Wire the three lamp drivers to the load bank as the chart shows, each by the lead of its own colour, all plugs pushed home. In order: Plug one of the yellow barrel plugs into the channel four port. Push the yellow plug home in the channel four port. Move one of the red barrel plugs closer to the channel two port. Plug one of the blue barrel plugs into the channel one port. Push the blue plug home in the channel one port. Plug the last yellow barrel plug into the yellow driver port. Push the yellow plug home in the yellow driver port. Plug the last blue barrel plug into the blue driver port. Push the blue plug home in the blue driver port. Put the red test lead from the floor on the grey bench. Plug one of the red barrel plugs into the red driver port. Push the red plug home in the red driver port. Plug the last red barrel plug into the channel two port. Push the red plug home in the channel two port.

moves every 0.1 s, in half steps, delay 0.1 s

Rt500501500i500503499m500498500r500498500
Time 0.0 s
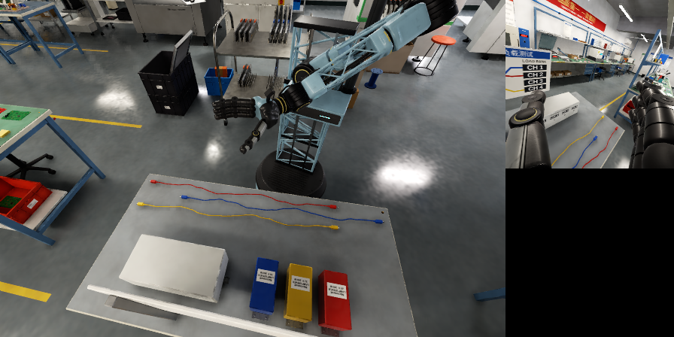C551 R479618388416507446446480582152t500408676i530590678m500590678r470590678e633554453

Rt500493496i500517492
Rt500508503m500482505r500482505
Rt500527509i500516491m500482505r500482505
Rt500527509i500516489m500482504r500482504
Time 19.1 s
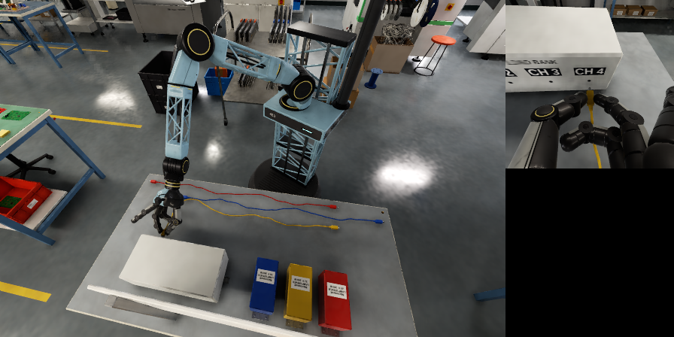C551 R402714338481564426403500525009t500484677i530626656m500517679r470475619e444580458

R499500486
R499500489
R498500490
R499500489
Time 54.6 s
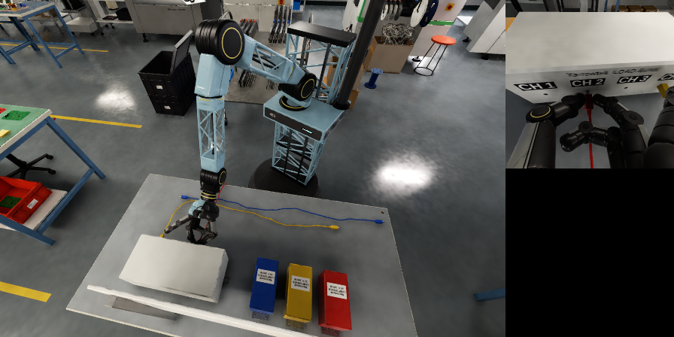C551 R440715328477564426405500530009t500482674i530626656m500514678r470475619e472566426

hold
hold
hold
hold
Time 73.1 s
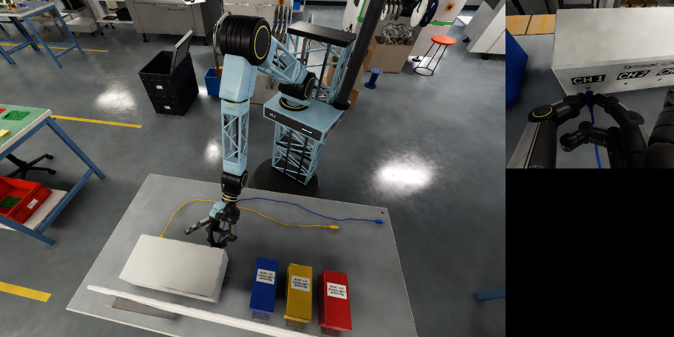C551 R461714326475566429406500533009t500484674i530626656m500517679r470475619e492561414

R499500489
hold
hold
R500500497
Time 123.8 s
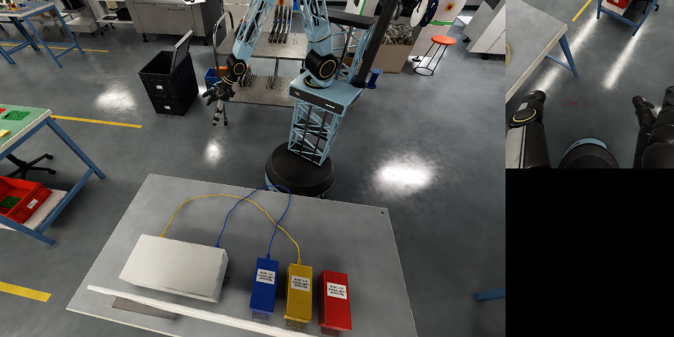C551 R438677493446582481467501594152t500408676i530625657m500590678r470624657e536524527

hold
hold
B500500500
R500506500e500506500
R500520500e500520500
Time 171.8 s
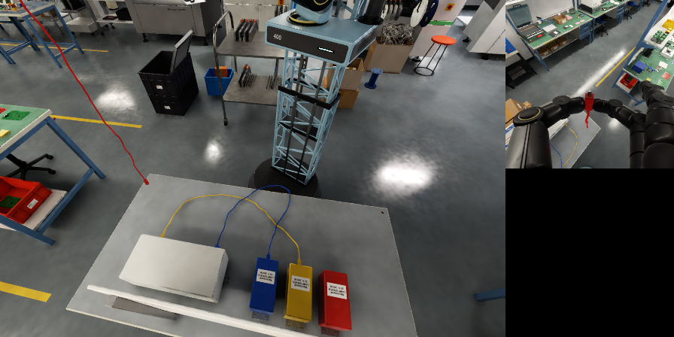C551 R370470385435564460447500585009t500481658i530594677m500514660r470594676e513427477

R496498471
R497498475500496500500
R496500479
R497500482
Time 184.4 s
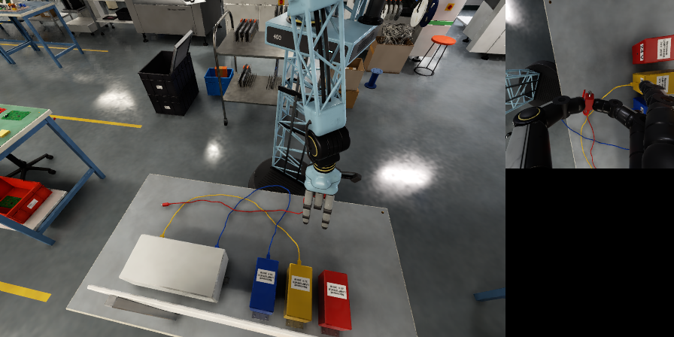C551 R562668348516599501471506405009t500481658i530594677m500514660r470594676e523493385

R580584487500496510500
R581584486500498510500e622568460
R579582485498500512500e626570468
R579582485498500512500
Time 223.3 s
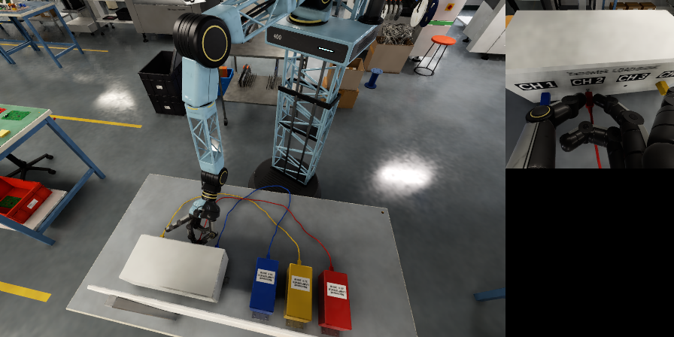C551 R441714328475565428405500532009t500483673i530627655m500515678r470475619e464557403

hold
R499500494
R501500498t500502503
R500500500t500507502
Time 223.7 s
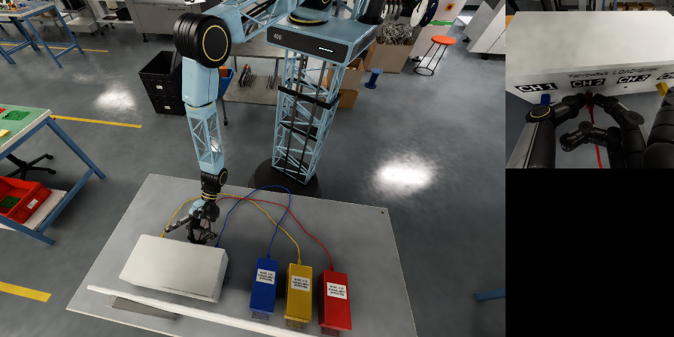C551 R441714328475565428405500532009t500483674i530627655m500515678r470475619e464556403

Rt500507502
R498500499t500507502
hold
Rt500506499
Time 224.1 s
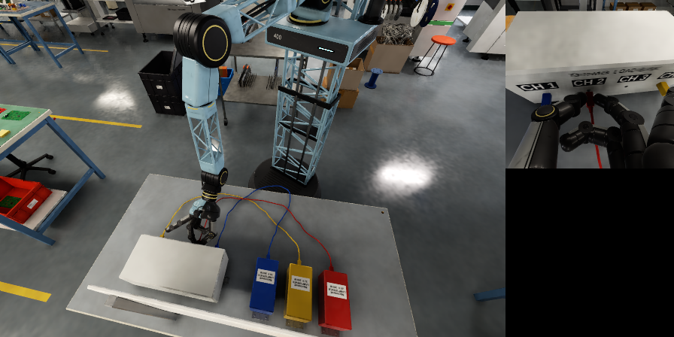C551 R441714328476565428405500532009t500483679i530627655m500516679r470475619e464556403

hold
Rt500492498m500505499
Rt500493498
Rt500493498m500505499
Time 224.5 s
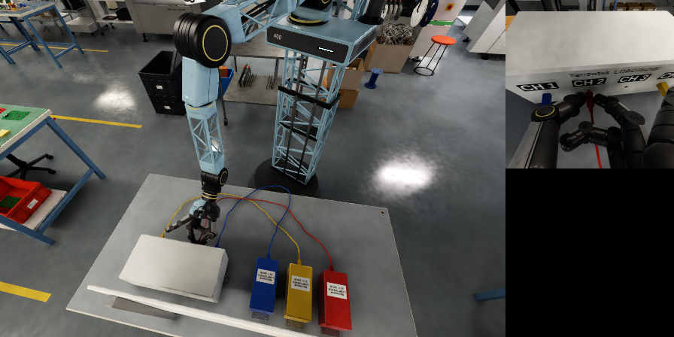C551 R441714328476565428405500532018t500479677i530627655m500520678r470475619e464556403

Rt500491498m500507500
Rt500488500m500509501
Rm500509501
Rt500492501
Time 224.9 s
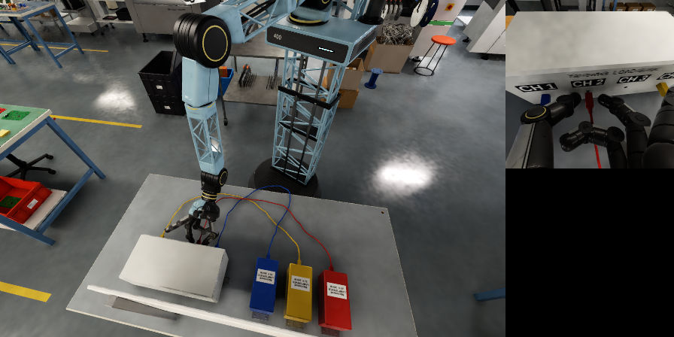C551 R441714328475565428405500532037t500469676i530627655m500529678r470475619e464557403

Rt500492501
Rt500492502m500501500
hold
Rt500497502
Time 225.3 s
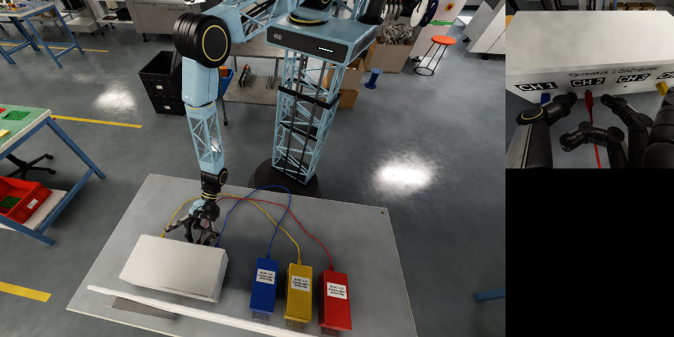C551 R441714328476565428405500532043t500464678i530627655m500530678r470475619e464556404

Rt500500501
Rt500504500
R500502497498500499500t500507499
R500506510500492500500t500509498
R500510523500482500500t500509497
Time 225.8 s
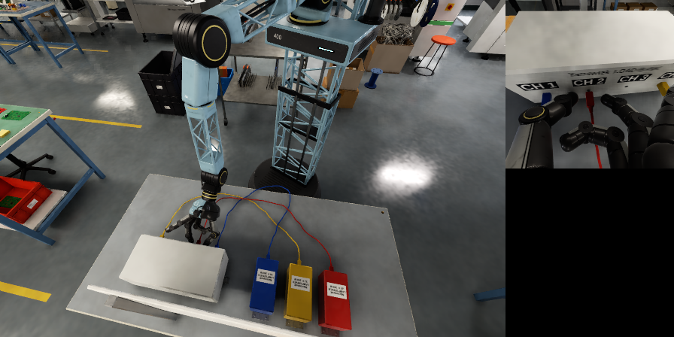C551 R441714328477565427405500530037t500470677i530627655m500530678r470475619e463557404

R503512531501478498500t500503499
R503510528500480497500t500498500
R503506515t500496501
R501502508500494500500t500496500
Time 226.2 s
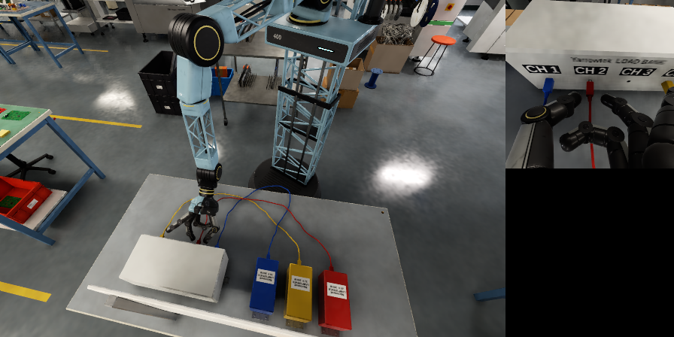C551 R441716334487565425402500518035t500472676i530627655m500530678r470475619e458558410

R502500501
hold
hold
Rt500513501m500493502
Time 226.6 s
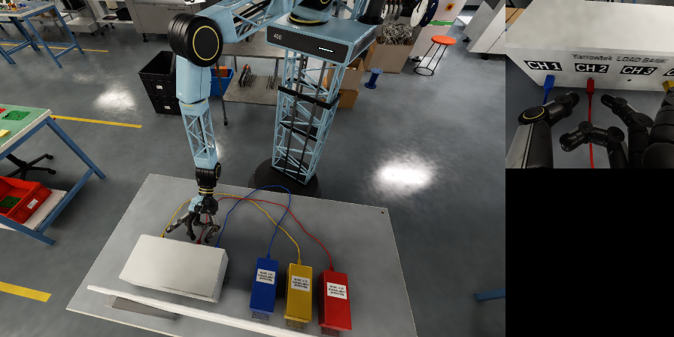C551 R442717334487565425401500517037t500470676i530627655m500530678r470475619e458558410

hold
Rt500514500m500493501
Rt500510499m500490499
Rm500489498
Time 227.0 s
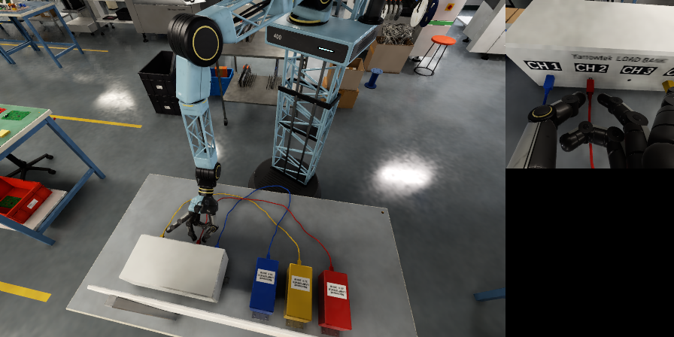C551 R442717334487565425401500517015t500484676i530627655m500522680r470475619e458558410

Rm500489498
hold
hold
Rt500502500m500494499
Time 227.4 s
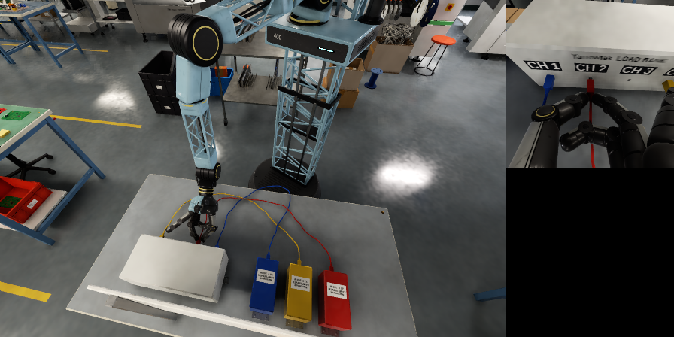C551 R442717334487565425401500517004t500486676i530627655m500513679r470475619e458558410

Rt500503500m500492499
Rt500504500m500490498
Rt500505499m500489497
Rt500506497m500489495
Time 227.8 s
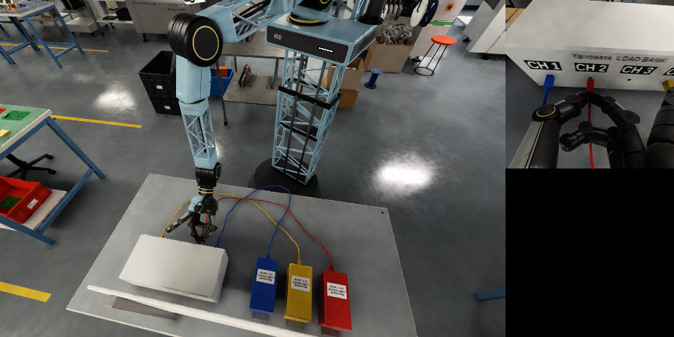C551 R442717334487565425401500517002t500486677i530627655m500511680r470475619e458558410

R500498497t500508496m500490495
R501498496
R501498493
R499498489e508504491
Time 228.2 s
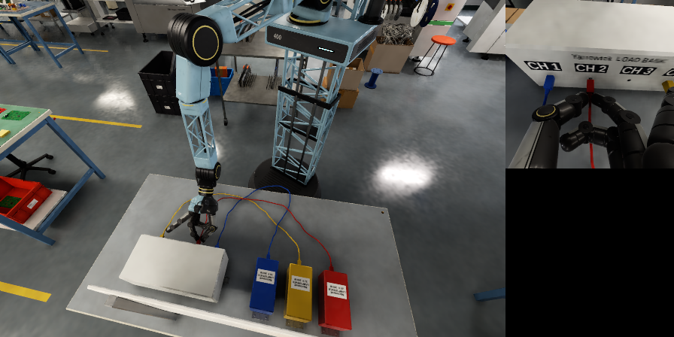C551 R442716334487565425401500517001t500487676i530627655m500512679r470475619e458558410

R498498483
R498498477
R496498476t500501500m500498499
R495500478m500497499
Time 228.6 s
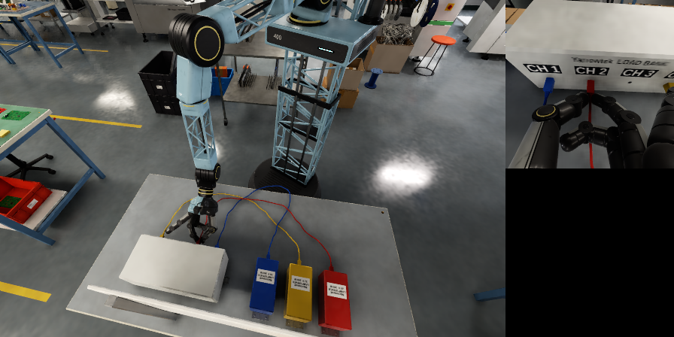C551 R441716332487566425401500517001t500487676i530627655m500512678r470475619e459558409

R495500481m500496498
R497498482t500501500m500494498
R497498487t500502500m500493499
R498498496t500503499m500492499
R497498503
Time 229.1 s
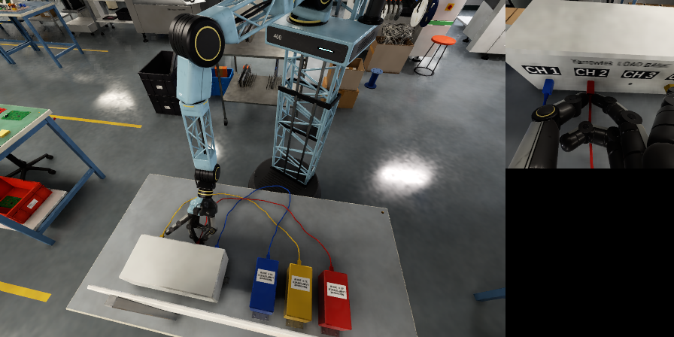C551 R441716332487566426401500517002t500486676i530627655m500512678r470475619e459558409

R499500504
R501500506t500504498m500498499
Rt500508496m500498498
Rt500509495m500497497
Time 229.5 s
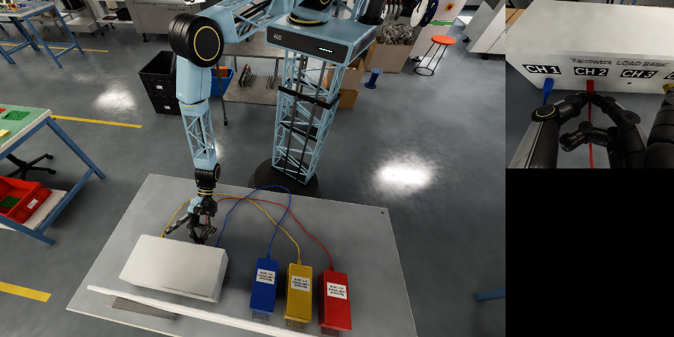C551 R441716332487565425401500517003t500486676i530627655m500512679r470475619e459558409

Rt500510495m500495497
Rm500492496
Rt500505496m500507499
Rt500503497
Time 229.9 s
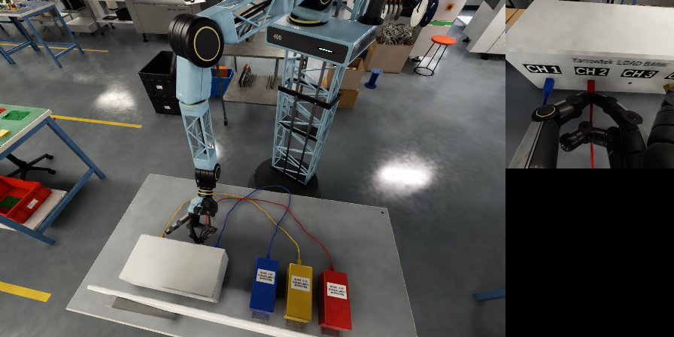C551 R441716332487565425401500517002t500488675i530627655m500514678r470475619e459558409

Rt500500497m500507498
Rt500497499m500509500
Rt500498498m500507501
Rt500502496m500504502
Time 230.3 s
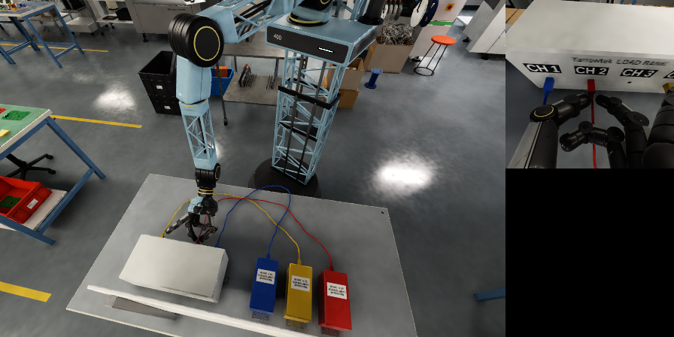C551 R441716333487565425401500517011t500489671i530627655m500524677r470475619e459558409

Rt500505496
Rt500504499
Rt500499504
Rt500500506
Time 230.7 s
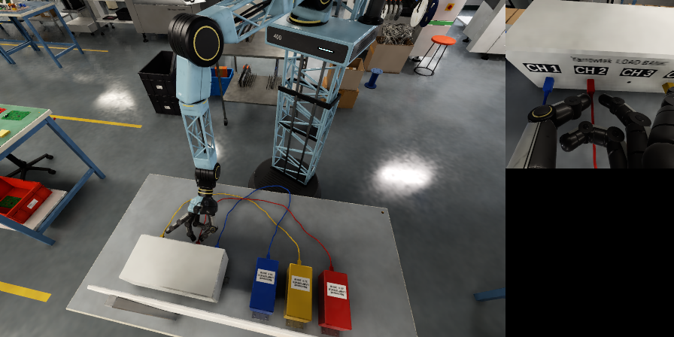C551 R441716333487565425401500517012t500491670i530627655m500526679r470475619e459558409

Rt500500505
Rt500498505
Rt500494505
Rt500491504
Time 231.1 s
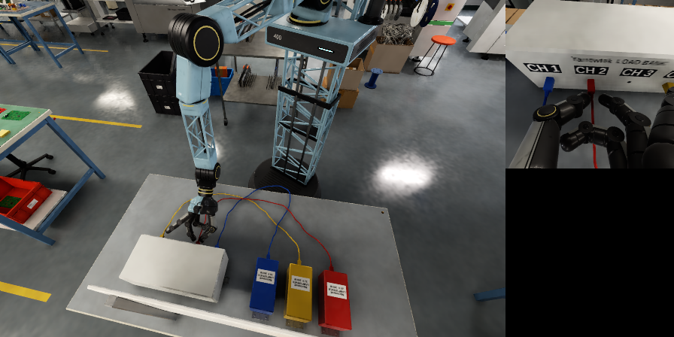C551 R441716333487565425401500517015t500487677i530627655m500526679r470475619e459558409

Rt500491501
Rt500497498
Rt500490498m500501500
Rt500492498
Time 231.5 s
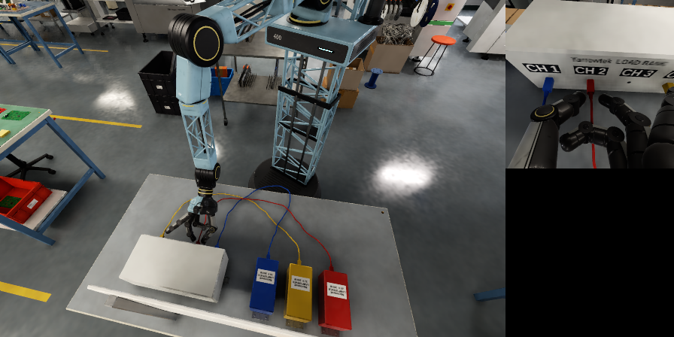C551 R441716333487565425401500517022t500481677i530627655m500526679r470475619e459558409

hold
Rt500497499
hold
hold
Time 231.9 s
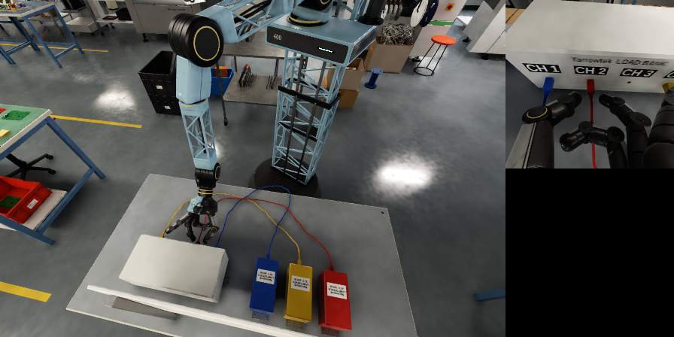C551 R441716333487565425401500517030t500473676i530627655m500527679r470475619e459558409

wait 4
R501490506
R504476514
R507458523497500500500
R509446533
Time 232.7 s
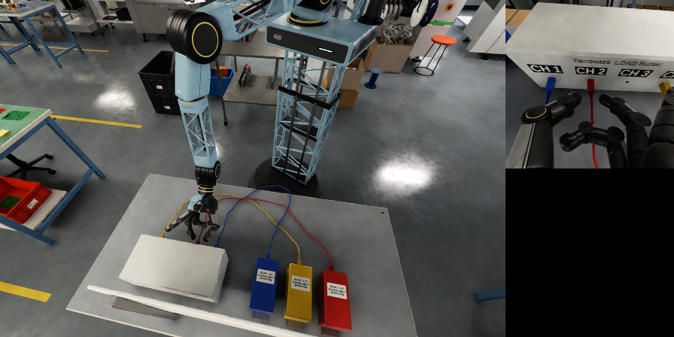C551 R442711336487564425401500517030t500473676i530627655m500527679r470475619e458554410

R510434544497500500500e487434510
R510422554496500502500
R512418561494500501500
R511420566494500501500
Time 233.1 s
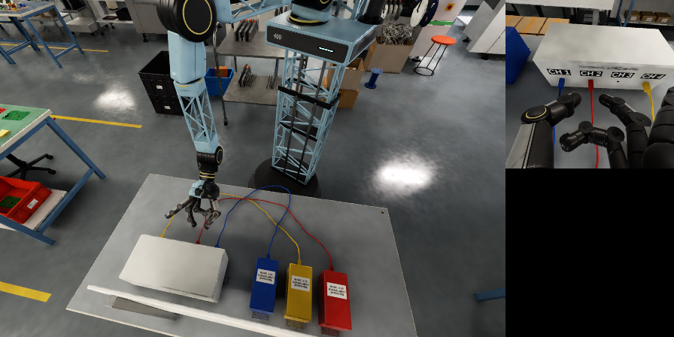C551 R444697345486563423401500517030t500473676i530627655m500527679r470475619e455539413

R510422564493500499500e483428530
R510422564493500499500
R511422563494498501500
R510424564494498501500
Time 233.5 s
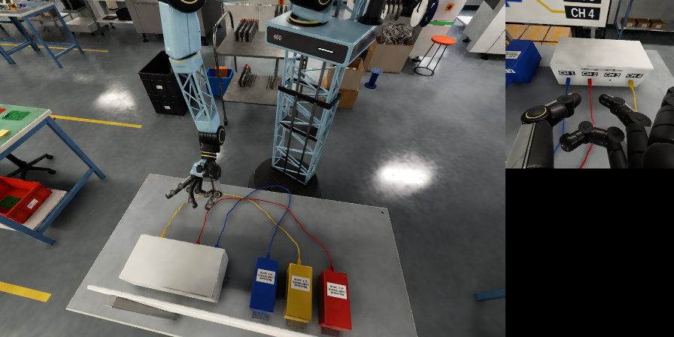C551 R447680360486559421401500517030t500473676i530627655m500527679r470475619e452525419

R506436559
R505450548496500499500
R503464531
R504476521
